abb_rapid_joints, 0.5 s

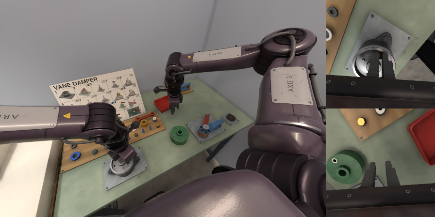R joints 123 47 -130 103 -71 18 -104, 488 -270 102, 0 0 -100, 91 -42 0, 19. L joints 117 16 -115 121 -62 14 -52, 351 27 77, 0 0 -100, -91 -42 0, 5. Torso joints 726. Base. Camera 128 -37 569, 62 -30 -73, -44 -90 0
T_ROB_R: MoveAbsJ [122.9,47.1,-129.7,102.5,-71.1,18.2,-104.5], vmax, fine, tool0;
T_ROB_R: g_MoveTo 19.1;
T_ROB_L: MoveAbsJ [117.0,15.8,-115.0,120.9,-62.3,13.8,-52.3], vmax, fine, tool0;
T_ROB_L: g_MoveTo 5.1;
Set_torso [725.9];
Set_base [0.0,0.0,0.0];

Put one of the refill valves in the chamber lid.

T_ROB_R: MoveAbsJ [123.0,47.1,-129.7,102.6,-71.2,18.2,-104.5], vmax, fine, tool0;
T_ROB_L: MoveAbsJ [117.8,16.3,-114.1,121.3,-62.8,14.8,-52.1], vmax, fine, tool0;
T_ROB_L: g_MoveTo 20.1;
Set_base [0.1,-0.1,0.0];
